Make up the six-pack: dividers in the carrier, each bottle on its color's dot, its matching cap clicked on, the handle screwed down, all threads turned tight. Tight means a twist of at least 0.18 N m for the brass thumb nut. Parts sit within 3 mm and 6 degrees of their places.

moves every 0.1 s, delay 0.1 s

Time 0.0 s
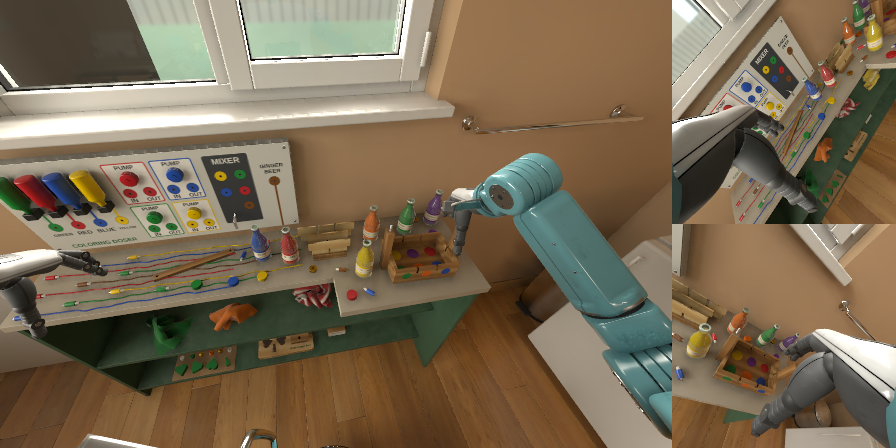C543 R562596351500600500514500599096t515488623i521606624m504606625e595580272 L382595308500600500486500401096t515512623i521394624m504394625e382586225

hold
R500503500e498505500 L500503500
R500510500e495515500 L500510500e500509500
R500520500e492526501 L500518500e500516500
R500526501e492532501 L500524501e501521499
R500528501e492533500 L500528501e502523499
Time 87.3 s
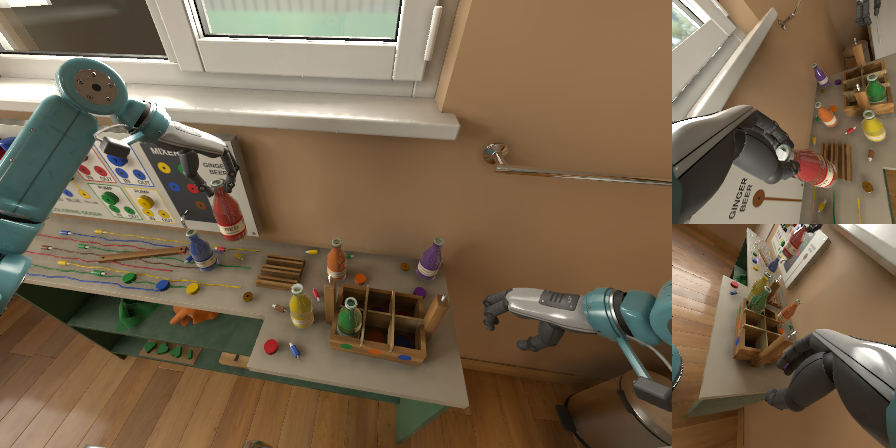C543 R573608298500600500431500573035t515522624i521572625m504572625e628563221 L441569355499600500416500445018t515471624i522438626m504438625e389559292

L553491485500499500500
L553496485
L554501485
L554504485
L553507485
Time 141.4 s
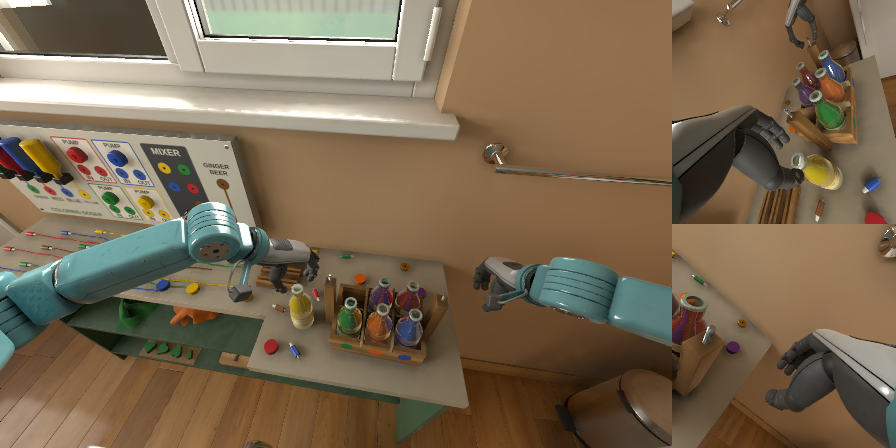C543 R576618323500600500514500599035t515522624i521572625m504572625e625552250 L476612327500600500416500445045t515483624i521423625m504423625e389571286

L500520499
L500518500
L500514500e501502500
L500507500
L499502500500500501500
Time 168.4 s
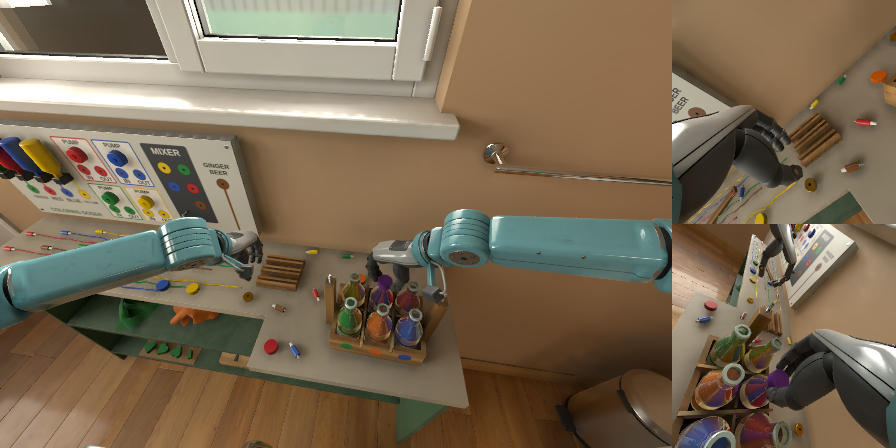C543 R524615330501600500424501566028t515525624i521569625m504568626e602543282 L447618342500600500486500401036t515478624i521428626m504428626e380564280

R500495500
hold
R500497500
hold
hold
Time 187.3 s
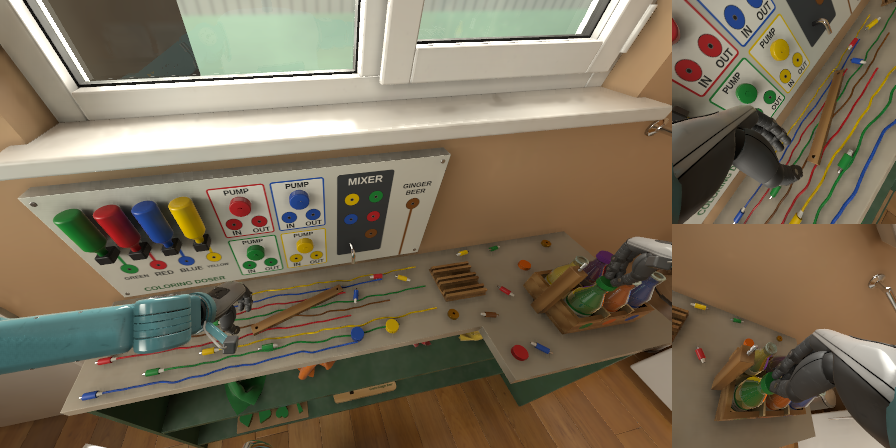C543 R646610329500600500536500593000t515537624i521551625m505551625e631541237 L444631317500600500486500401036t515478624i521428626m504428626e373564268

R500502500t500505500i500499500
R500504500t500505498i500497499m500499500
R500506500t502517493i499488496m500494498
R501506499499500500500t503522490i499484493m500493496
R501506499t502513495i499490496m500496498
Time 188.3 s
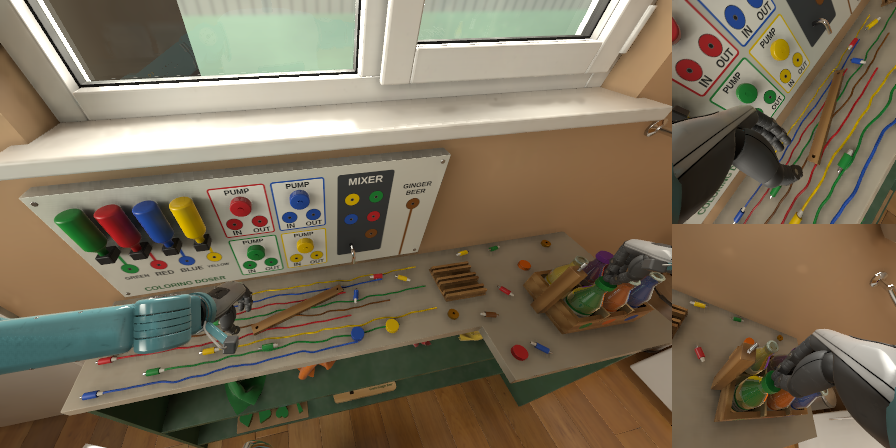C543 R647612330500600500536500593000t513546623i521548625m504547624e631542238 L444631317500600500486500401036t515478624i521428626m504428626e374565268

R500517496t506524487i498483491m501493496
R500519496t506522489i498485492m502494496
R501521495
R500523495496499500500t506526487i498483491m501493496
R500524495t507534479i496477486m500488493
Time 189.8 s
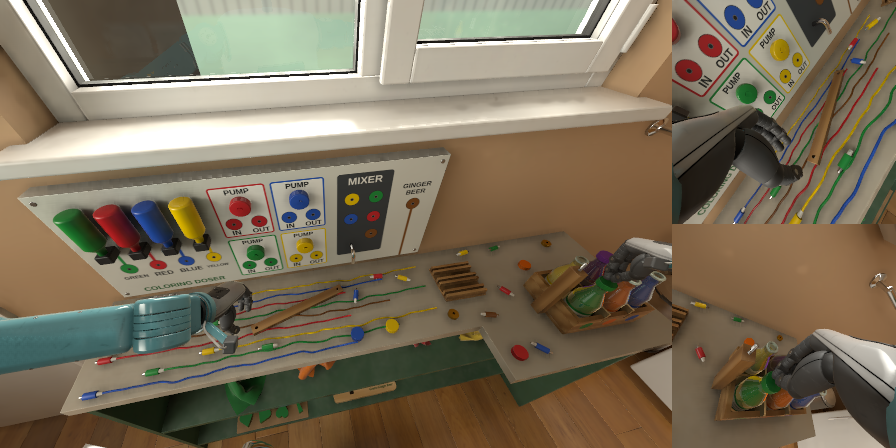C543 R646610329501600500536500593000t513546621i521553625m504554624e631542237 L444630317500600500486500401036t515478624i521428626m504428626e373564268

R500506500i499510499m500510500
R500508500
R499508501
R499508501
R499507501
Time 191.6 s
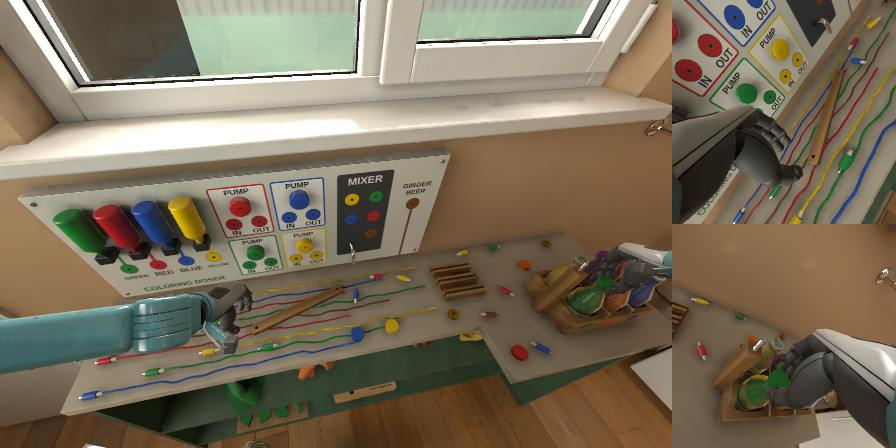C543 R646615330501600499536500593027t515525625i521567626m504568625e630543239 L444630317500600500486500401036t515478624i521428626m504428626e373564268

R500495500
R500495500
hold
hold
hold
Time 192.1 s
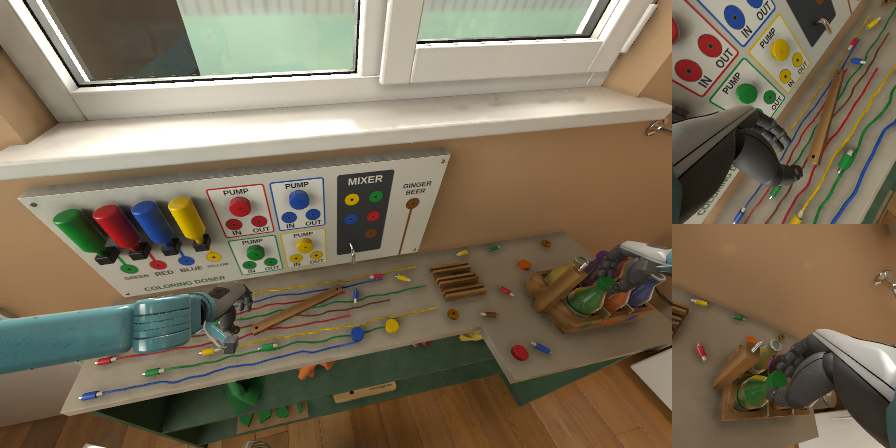C543 R646614330501600499536500593028t515525625i521567626m505569625e630543238 L444630317500600500486500401036t515478624i521428626m504428626e373564268

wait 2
R499488500t500502500i500499500e501494498 L509500499
R497476500t500499500i500501500e502490496 L520500497
R489468499t500498500i500503500m500502500 L530500495
R477469498t500492500i500509500m500507500 L535500495
R461475497t500492500i500510500m500509500 L537500495500501500500
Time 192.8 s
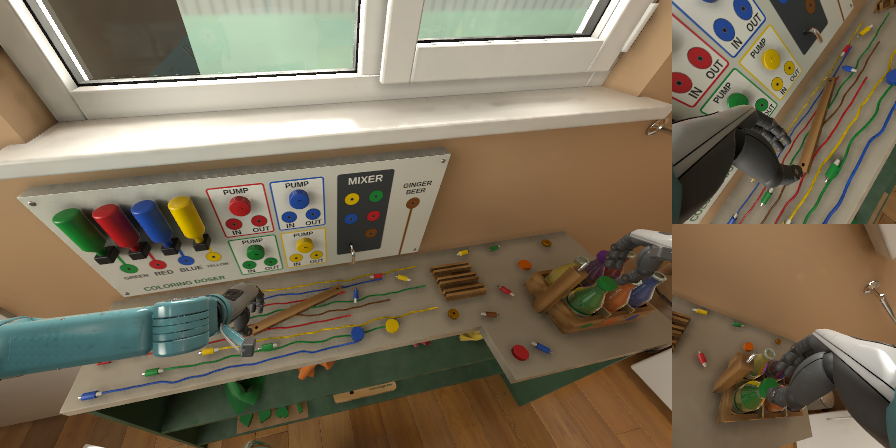C543 R643603329501600500536500593030t515524625i521568626m505570625e631539236 L453630315500600500486500401036t515478624i521428626m504428626e378570271

R450484497m500506500 L534500495
R444491497 L528500496
R443494497 L520500497e518510509
R442495496500501501500 L511500498
R442495497
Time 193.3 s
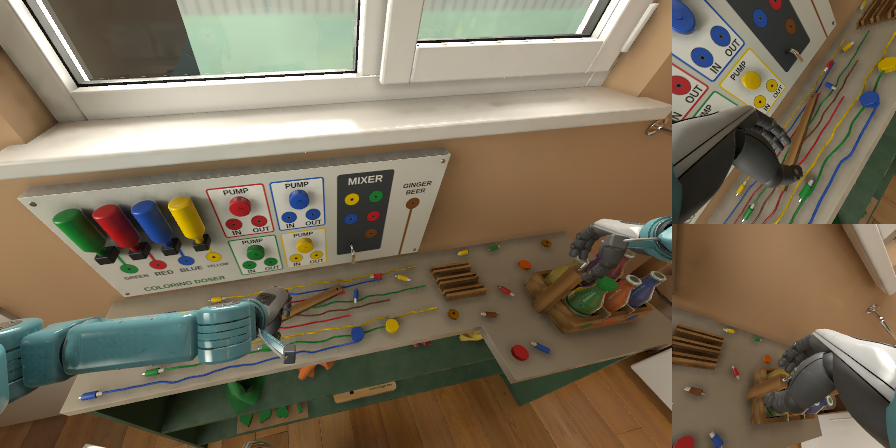C543 R616597328501600500536500593045t515517625i521577626m505577625e631538235 L467630313500600500486500401036t515478624i521428626m504428626e390581277

R443495497i500499500
R443495497
R443495496e489497532
R443495496
R443494497
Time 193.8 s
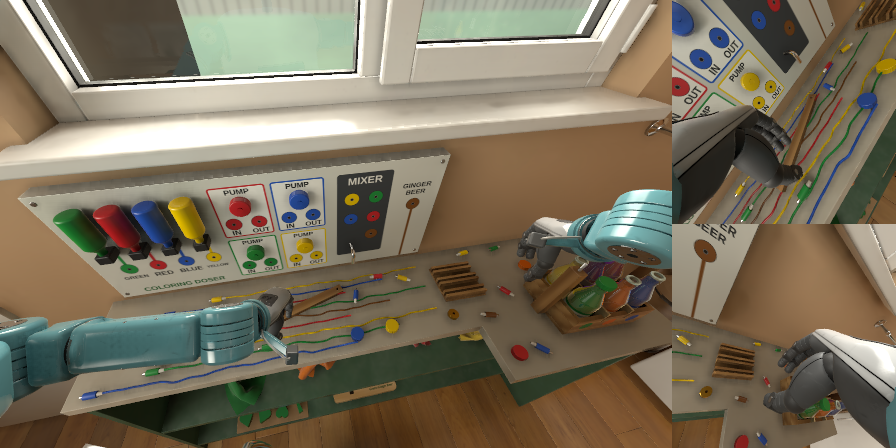C543 R587594326501600500537500593045t515517625i521577626m505577625e628538247 L468630313500600500486500401036t515478624i521428626m504428626e391582278

R442495497
R442495497e473498544
R443495496500501500500e471497543
R443494497e466497543
R443496497e460499542
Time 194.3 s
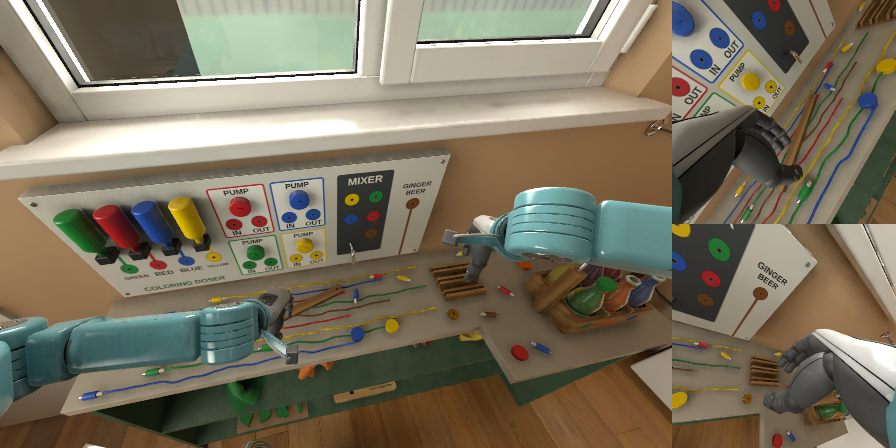C543 R557591324501600500538499593045t515517625i521577626m505577625e616537268 L468630313500600500486500401036t515478624i521428626m504428626e391582278

R444501497e456503539
R448511497e457508533
R463529498500500501500e468518521
R481545499e480525510
R494555499
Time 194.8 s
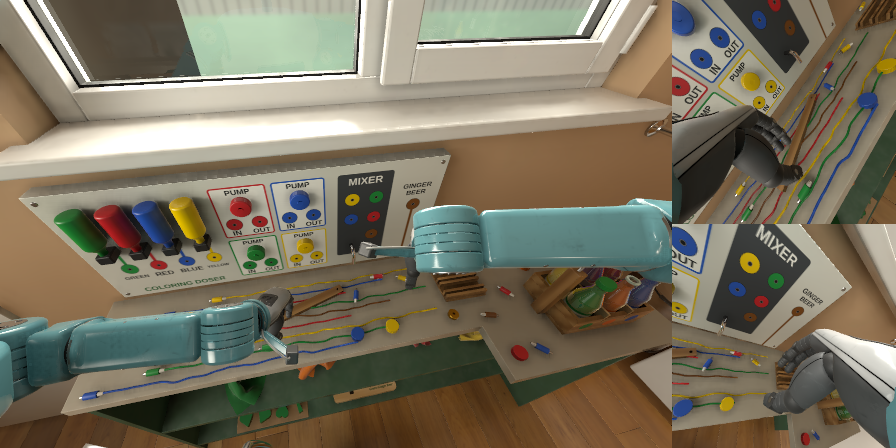C543 R533599323500600500538500593045t515517625i521577626m505577625e596540286 L468631313500600500486500401036t515478624i521428626m504428626e391582278

R499557500
R500558500
R500556500e493529496
R500551499e492524497
R500543500e492521496
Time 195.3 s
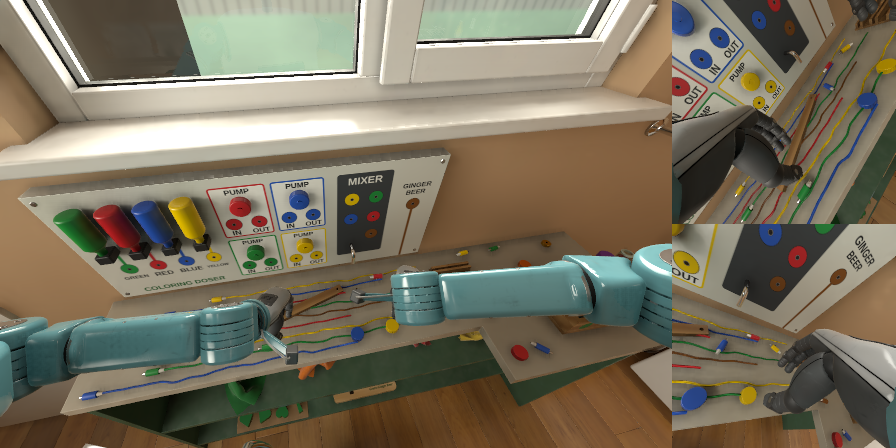C543 R532627323500600500538500593045t515517625i521577626m505577625e592557286 L468630313500600500486500401036t515478624i521428626m504428626e391582278

R501534500e494518496
R501524500
R500513500
R500504500
hold
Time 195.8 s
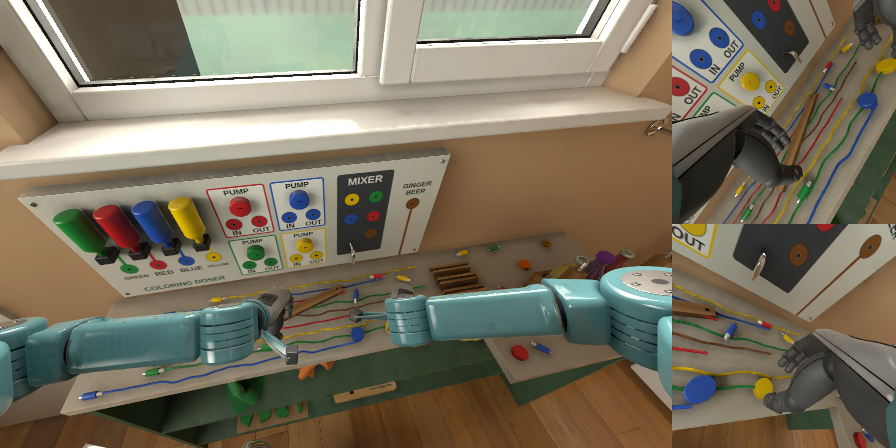C543 R532641323500600500538500593045t515517625i521576626m505577625e589565284 L468630313500600500486500401036t515478624i521428626m504428626e391582278

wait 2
R500501500
R500503500499500500500
R501510500
R501515500
R500519500
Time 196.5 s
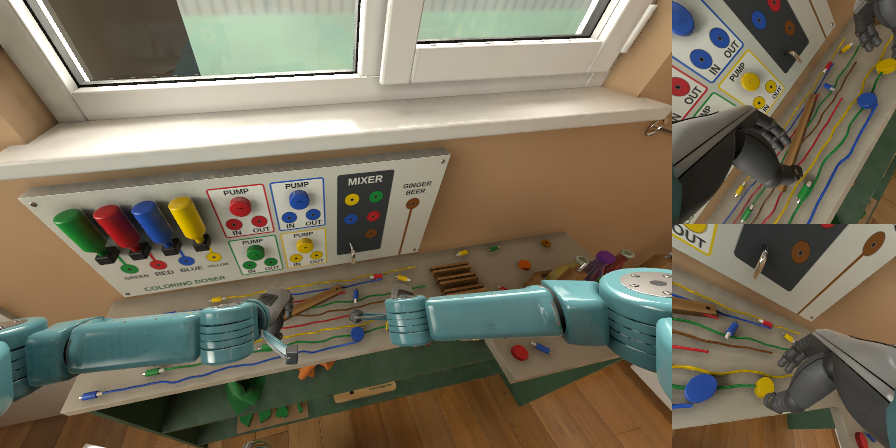C543 R532643323500600499538501593045t515517625i521576626m505577625e588565284 L468630313500600500486500401036t515478624i521428626m504428626e391582278

R499520500
R500518500e494508499
R500514499e495505499
R500507500
R500503500
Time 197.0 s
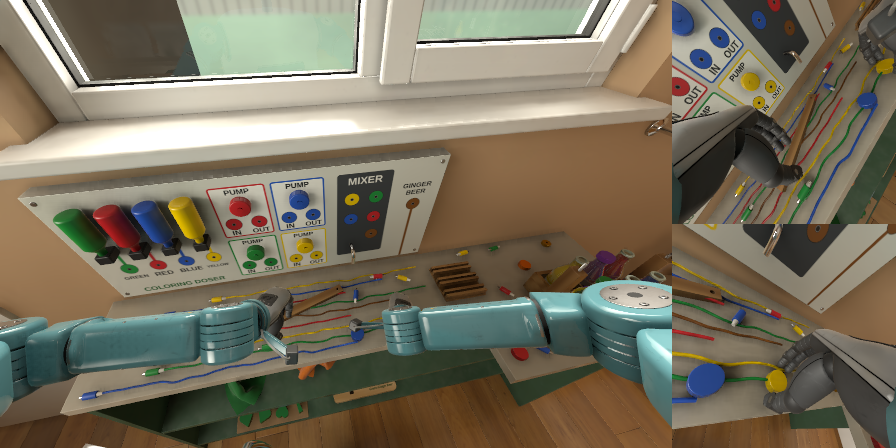C543 R532652323500600499538501593045t515517625i521576626m505577625e586570283 L468630313500600500486500401036t515478624i521428626m504428626e391582278

hold
Rt500504500i500496500m500497500
Rt500506500i500494500m500495500
Ri500494500m500495500
Rt500505500i500493500m500495500
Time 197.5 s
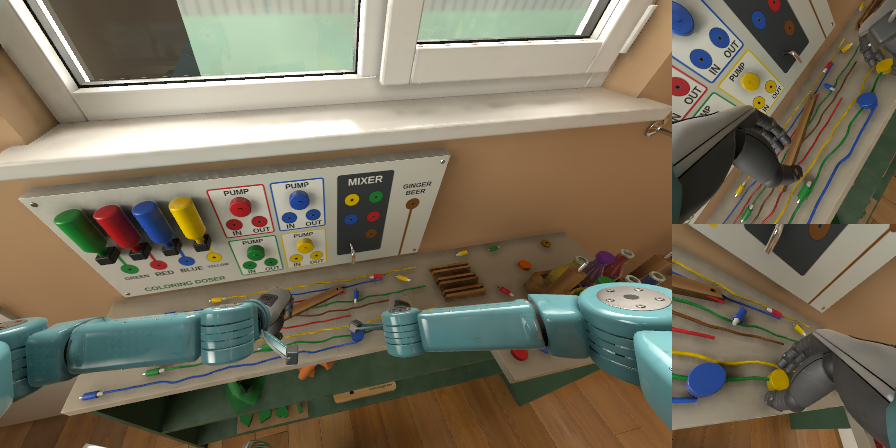C543 R532652323500600500538500593037t515521625i521573626m505573625e586571283 L468631313500600500486500401036t515478624i521428626m504428626e391582278

Rt500505500i500493500m500495500
Rt500505500i500493500m500495500
Rt500505500i500492500m500495500
Rt500502500i500496499m500499500
Rt501507498i500494498m500499499
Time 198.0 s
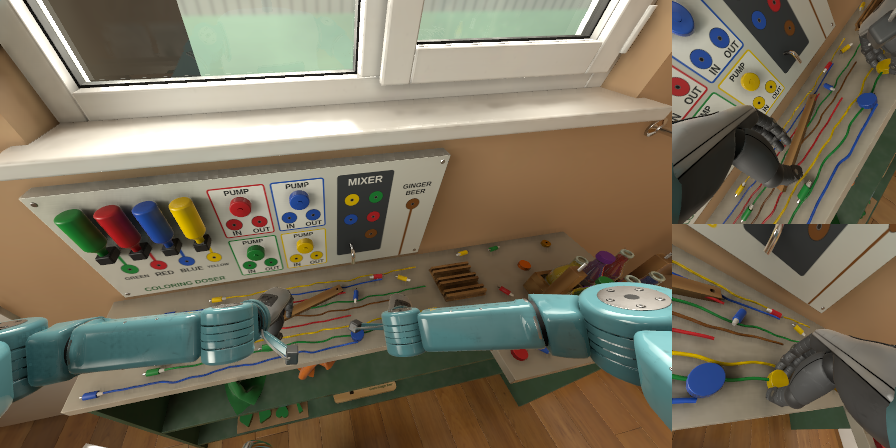C543 R532652323500600500538500593027t515525625i521567627m505567626e586570283 L468631313500600500486500401036t515478624i521428626m504428626e391582278

Rt501513496i500492497m500497498
Rt501516496i499490497m500496498
Rt501514496
Ri499489497m500495499
hold
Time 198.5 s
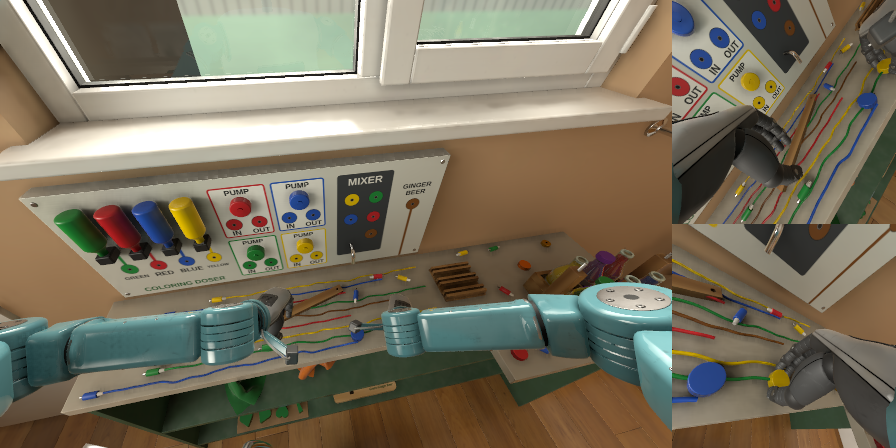C543 R532652323500600500538500593025t515527624i521566626m504567625e586571283 L468631313500600500486500401036t515478624i521428626m504428626e391582278

hold
R501490500
R502479500
R506467502t501509498i500493498m500497499
R511461503e517476503
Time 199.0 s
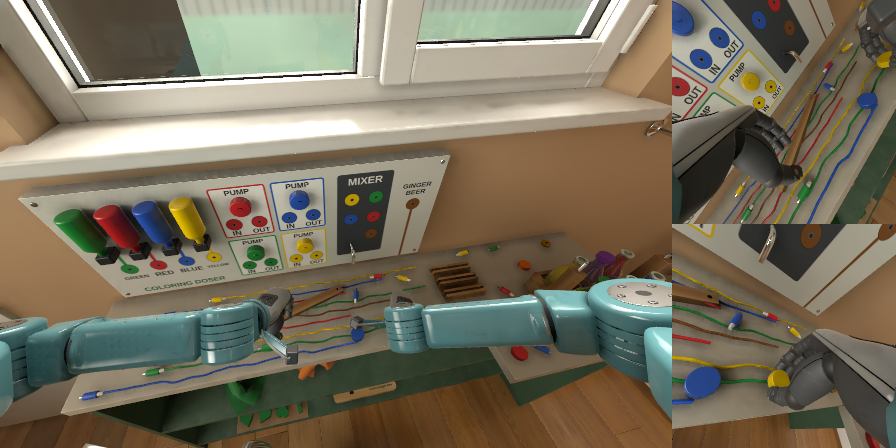C543 R533647323500600500538500593025t515526624i521566626m504567625e587569283 L468631313500600500486500401036t515478624i521428626m504428626e391582278

R522459505e525470499
R531460507t501511498i499492498e531469493
R539464508t501510498i499493498e536471485
R544469509e536473480
R547473510e535476476
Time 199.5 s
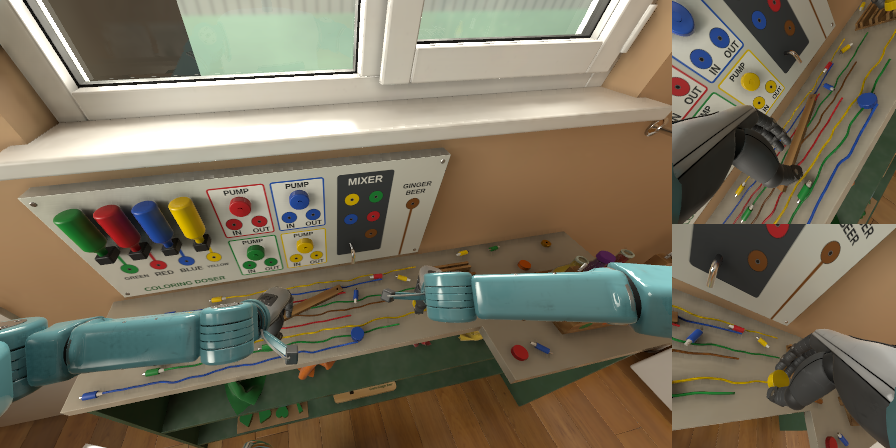C543 R547627326500600500538500593026t515526624i521566626m504567625e601555280 L468631313500600500486500401036t515478624i521428626m504428626e391582278

R548477510e532479474
R550480510500499500500e530481471
R551482510e526483471
R552483510t501512498i499492498e523485471
R551484510t502513497i499491498m500496498e519489472
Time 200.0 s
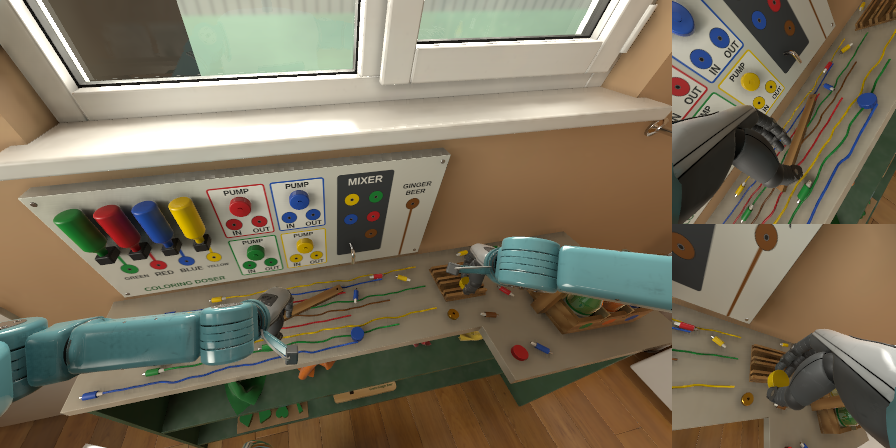C543 R573616331500600500537501593026t515526624i521566626m504567625e617544266 L468630313500600500486500401036t515478624i521428626m504428626e391581278

R552484511t502514496i499490497e516489474
R552484511
R551484510t501514497
R551483511
R552484511
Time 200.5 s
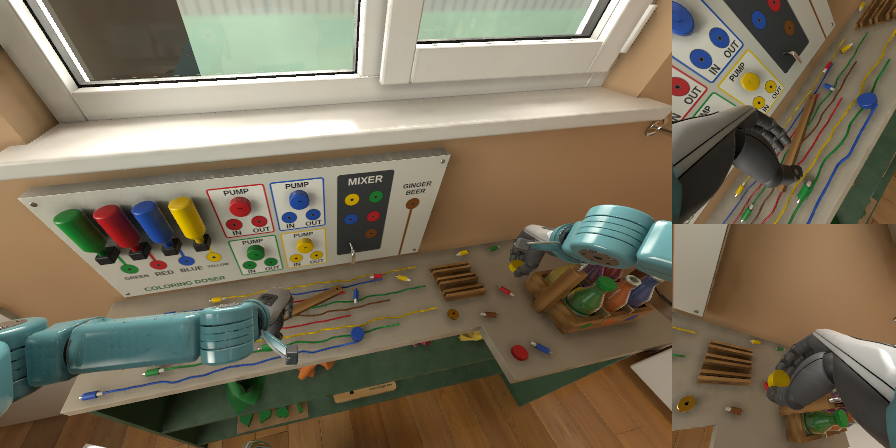C543 R599607336499600499537501593025t515526624i521565625m504567625e625538253 L468631313500600500486500401036t515478624i521428626m504428626e391582278

R552485511500499499500t501513497i500492498
R552487510t501514496i500491497e503495492
R552488510e501494497
R552492511e499497501
R550497511e497501507
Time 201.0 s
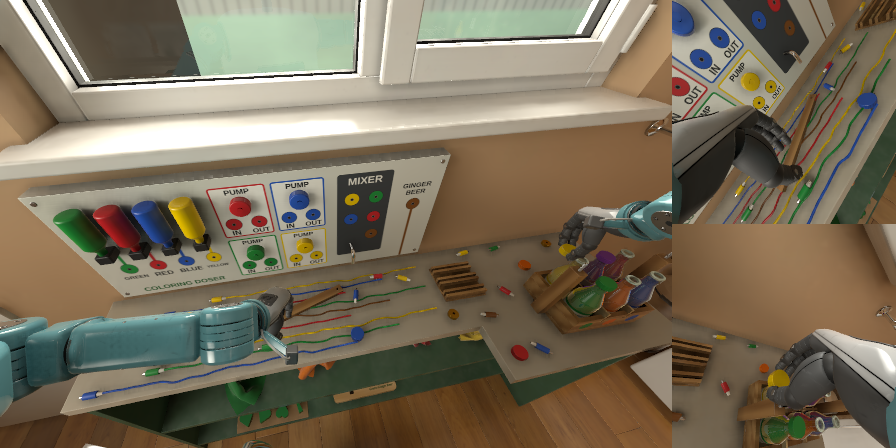C543 R626600342500600499536501593025t515526624i521566625m504567625e627536249 L468630313500600500486500401036t515478624i521428626m504428626e391582278

R543508509e496506510
R533516507e495509512
R519521503e496510510
R508519501501500500500e497506505
R501513500t500511497i499492498
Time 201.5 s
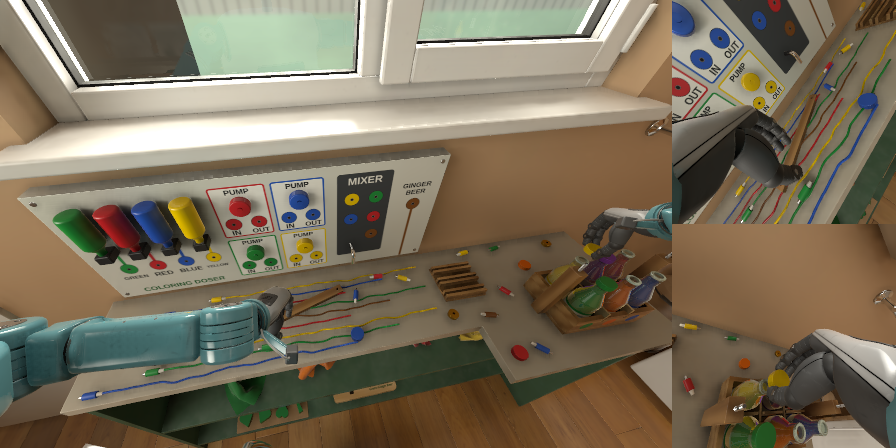C543 R643606345500600499536501593025t515526624i521566625m504567625e625539253 L468630313500600500486500401036t515478624i521428626m504428626e391582278

R500505500t500509498i499493499m501497500
hold
hold
Rm500497499
hold
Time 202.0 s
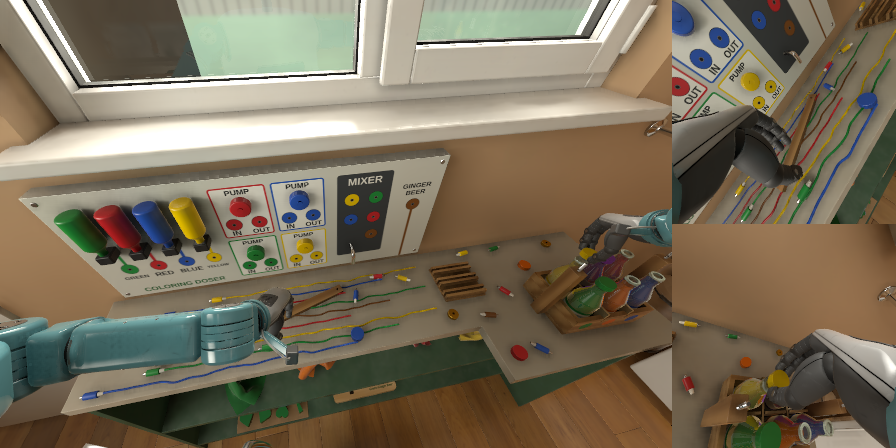C543 R644609346500600500536500593026t515526624i521566626m505567626e625540254 L468631313500600500486500401036t515478624i521428626m504428626e391582278

hold
R499501501
R499503501499499501500
R499508500
R500512500500500500500
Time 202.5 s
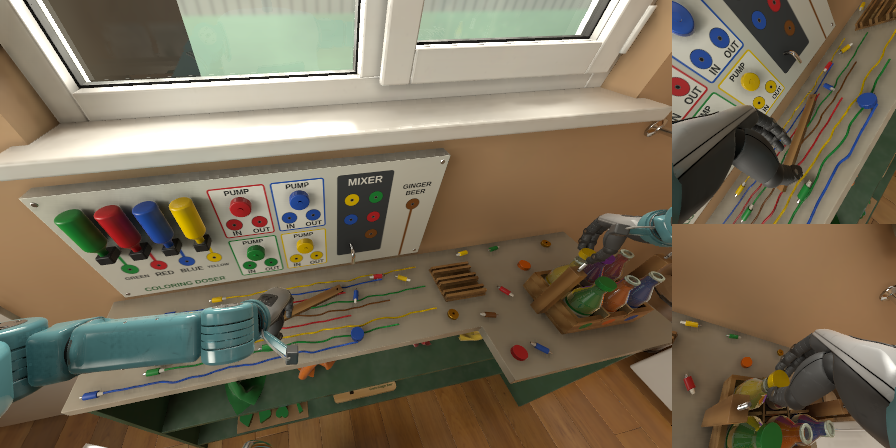C543 R643609346499600499535501594026t515526624i521566626m504567625e625540255 L468631313500600500486500401036t515478624i521428626m504428626e391582278

R500514500
R500512500
R500507500
hold
hold
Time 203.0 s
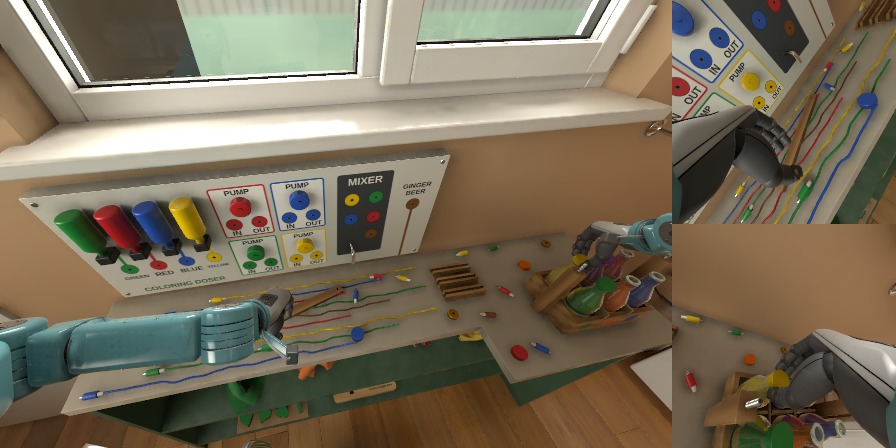C543 R643615346499600500535501593026t515526624i521566626m504567625e624543256 L468631313500600500486500401036t515478624i521428626m504428626e391582278

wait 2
Rt500505499i500496499m500498499
Rt500499500i500499500m500499500
Ri500501500m500501500
Rt500499500i500502500m500502500
Rt500498500i500503500m500503500
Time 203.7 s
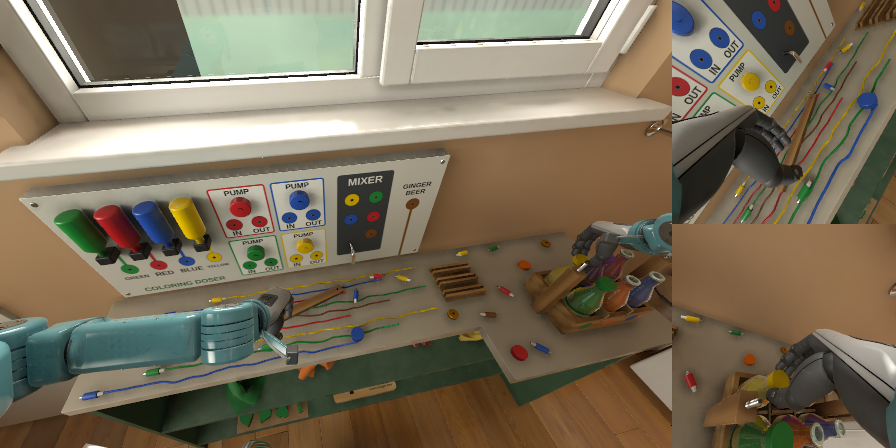C543 R643615346499600500535501593029t514524624i521567626m504568626e624543256 L468631313500600500486500401036t515478624i521428626m504428626e391582278

Rt500497500i500503500m500503500
Rt500496500i500504500m500503500
Rt500498500i500504500
Rt501500500i500502499
hold
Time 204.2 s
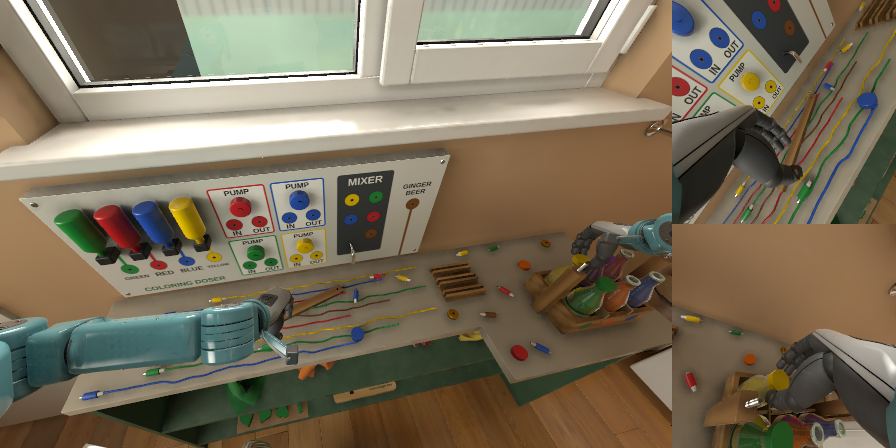C543 R643615346499600499536501593036t514521624i521573626m504572626e624543256 L468631313500600500486500401036t515478624i521428626m504428626e391582278

R500498500
R500494500
R500490500
R501489498
R501491498500500499500
hold
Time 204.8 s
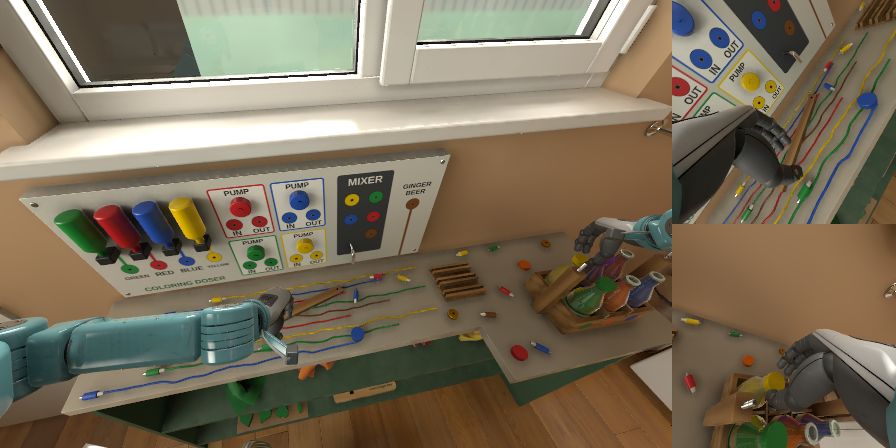C543 R643611345499600500536501593036t515522624i521573625m504572626e625541255 L468631313500600500486500401036t515478624i521428626m504428626e391582278

R500499500
hold
Rt500505500i500496500m500494500
hold
Rt500505500i500496500m500494500
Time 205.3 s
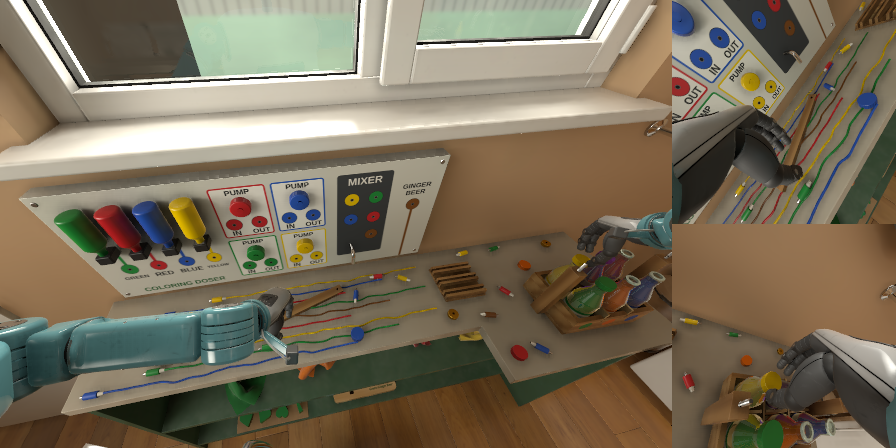C543 R644610345500600500536500593031t515524624i521571625m504569626e625541254 L468631313500600500486500401036t515478624i521428626m504428626e391582278

Rt500504500i500496500m500494500
Rt500504500i500496500m500494500
Rt500504500i500496500m500494500
Rt500504500i500496500m500494500
Rt500504500i500496500m500494500
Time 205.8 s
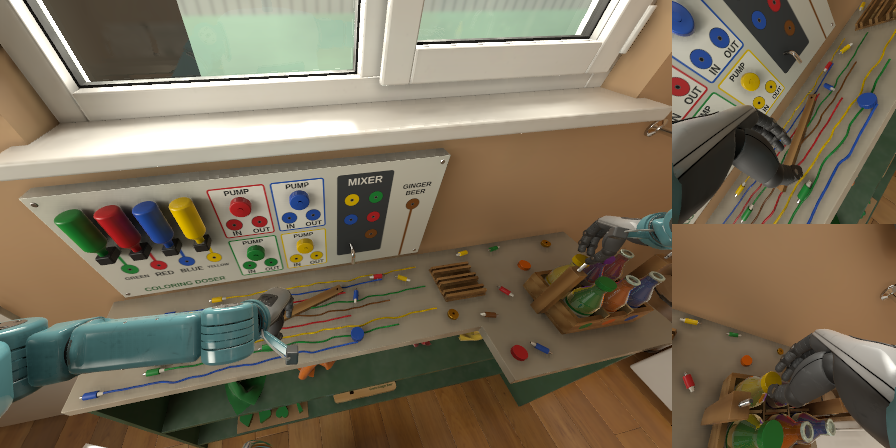C543 R644610345500600499536500593017t515530624i521565625m504560626e625541254 L468631313500600500486500401036t515478624i521428626m504428626e391582278

Rt500504500i500495500m500494499
Rt500504500i500495500m500494499
Rt500504500i500495500m500495500
Rt500505500i500495500
Rt500505500i500495500
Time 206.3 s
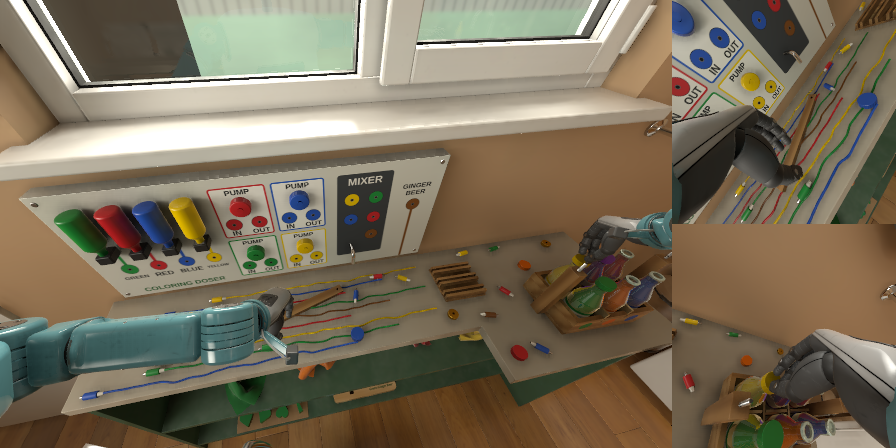C543 R644610345500600499535500593003t516536624i521557625m504551625e625541254 L468631313500600500486500401036t515478624i521428626m504428626e391582278

Rt499505500i500495500
R500501500t499505500i500495500
R500504500t501510496i499493497m500497498
R500506500t503523489i498484492m501492495
R500507500t504527487i498482491m501491495
